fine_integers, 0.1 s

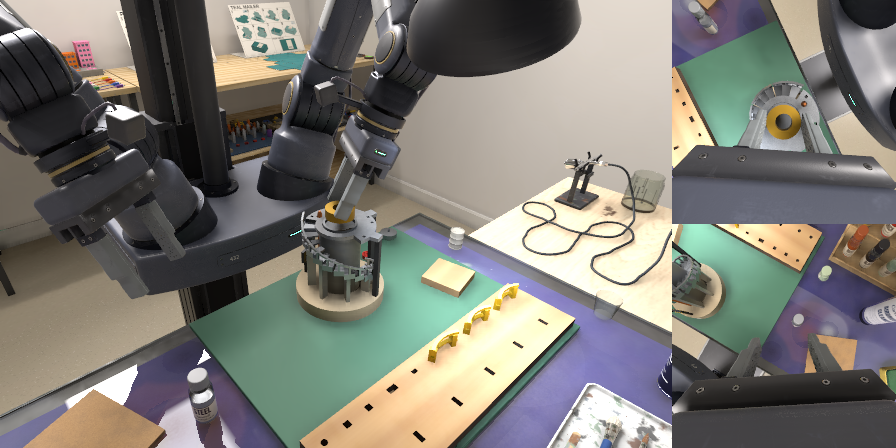R 363 -260 199, 35 25 -91, 57 -82 -1, 61. L 354 21 181, -20 -36 -91, -87 50 -1, 45. Base. Camera 795 -361 488, -66 56 -51, 65 76 0
36274,-25983,19886,-28062,-8799,-6231,6136,35359,2108,18097,13868,-23955,3026,4534,0,0,0

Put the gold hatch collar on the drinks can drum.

36268,-25985,19886,-28064,-8800,-6235,6136,35377,2140,17601,13842,-23939,3001,4352,9,-5,2
